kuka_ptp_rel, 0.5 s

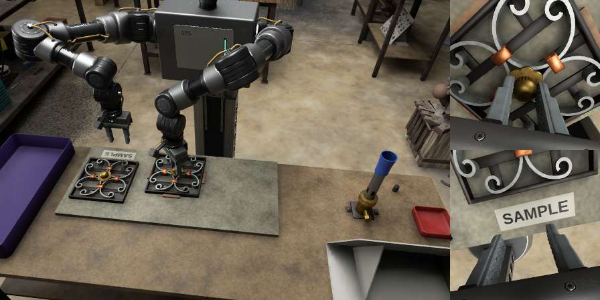R joints 103 43 -115 137 -72 -5 -3, 377 -279 958, 0 0 -100, 6 -100 0, 51. L joints 103 -12 -122 94 -54 10 -32, 448 -44 919, 0 0 -100, -73 -68 0, 27. Torso joints 780. Base. Camera 1251 243 1798, -72 -10 -68, -16 99 2

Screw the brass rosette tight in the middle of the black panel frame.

R: PTP_REL {A1 0.36, A2 0.02, A3 0.13, A4 0.07, A5 -0.10, A6 0.45, A7 0.08}
L: PTP_REL {A1 0.55, A2 0.05, A3 -0.38, A4 0.12, A5 0.69, A6 0.45, A7 -59.71}
L: GRIP(16.2)
SET_torso({t1 -2.5})
